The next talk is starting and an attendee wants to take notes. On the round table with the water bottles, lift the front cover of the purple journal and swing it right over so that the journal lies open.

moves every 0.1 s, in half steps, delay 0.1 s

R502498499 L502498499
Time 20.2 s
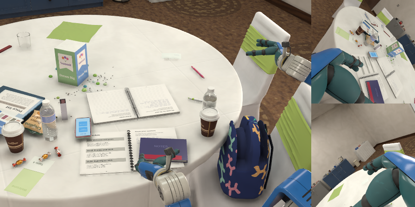C533 R596668602415516550551501586096t515488623i521606624m504606625e686710578 L506708490532519593588458478096t515512623i521394624m504394625e544758405

B502502499
B508507497
B516515493
R492498496 B524522489
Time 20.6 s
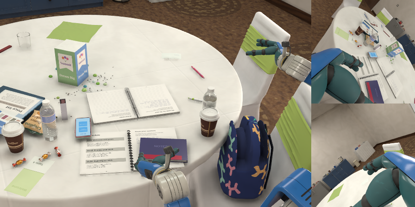C533 R596668602415515551551501586096t515488623i521606624m504606625e685710578 L505707492533519593588458477096t515512623i521394624m504394625e542758405

B532529486
L490502493 B538535484
B544540481
B548543479
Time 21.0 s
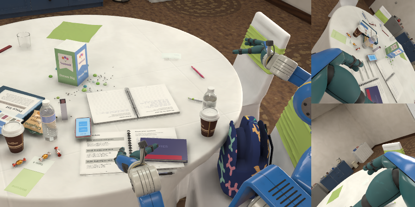C533 R580668605418516555556501583096t515488623i521606624m504606625e668710576 L484708499537519591587458473096t515512623i521394624m504394625e516758411

B550544479
B552546478
B551546478
B549544478
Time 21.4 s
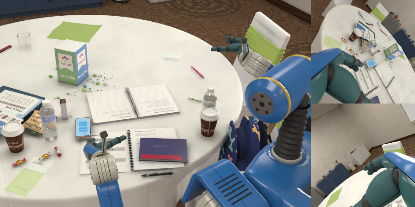C533 R561668610422516560561501579096t515488623i521606624m504606625e648710575 L459708510543519588585458467096t515512623i521394624m504394625e486758421

B547542479
B543539481
B536533485
B531527487
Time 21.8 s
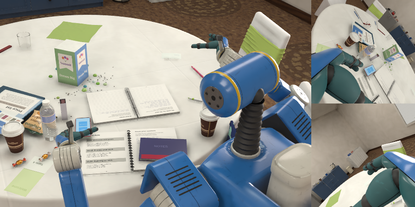C533 R545668614425516564565501576096t515488623i521606624m504606625e631710575 L437708521548518586583458463096t515512623i521394624m504394625e460758430

B523521490
B515514493
hold
hold
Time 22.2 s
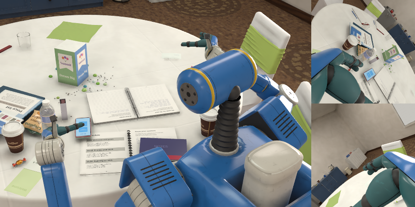C533 R539668617427516566567501574096t515488623i521606624m504606625e625710575 L430708525550518585582458461096t515512623i521394624m504394625e451758434

hold
hold
hold
hold
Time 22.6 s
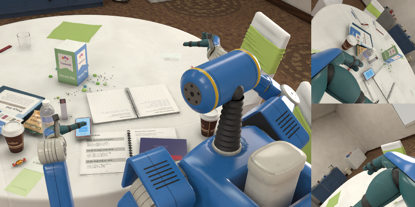C533 R541668617426516566567501574096t515488623i521606624m504606625e625710576 L431708525550519585582458461096t515512623i521394624m504394625e451758434

hold
hold
hold
hold
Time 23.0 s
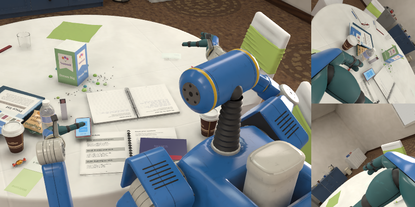C533 R541668617426516566567501574096t515488623i521606624m504606625e624710576 L431708525550519585582458461096t515512623i521394624m504394625e451758434

hold
R493516499501496493500t500504501i500496501m500495500
R484536499501492484500t500512501i500488501m500488500
R477558501503490476500t500510501i500486501m500488500
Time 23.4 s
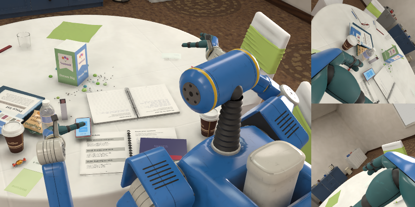C533 R539671617426519564565498576092t515493624i521600626m504601625e625711575 L431708525550519585582458461096t515512623i521394624m504394625e451758434

R473572500503486473500t500512500i500489500m500488500e521510486
R473580497504484469500t500511500i500489500m500488500e526510483
R474582493504484469500t500512500i500489500m500488500e525510485
R476582491504484469500t500512500i500489500m500488500e521508486
